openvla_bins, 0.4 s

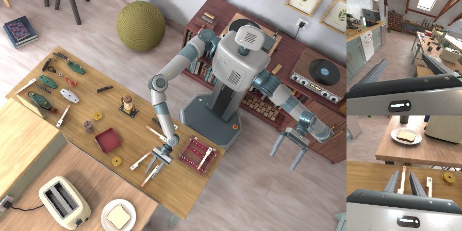R -139 354 1897, -53 82 23, -80 -57 18, 39. L 559 233 1594, -54 84 -8, -81 -54 -21, 128. Base. Camera 1945, 8 -41 -91

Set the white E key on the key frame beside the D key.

128 128 129 128 128 128 79 128 128 128 128 128 128 255 128 128 128
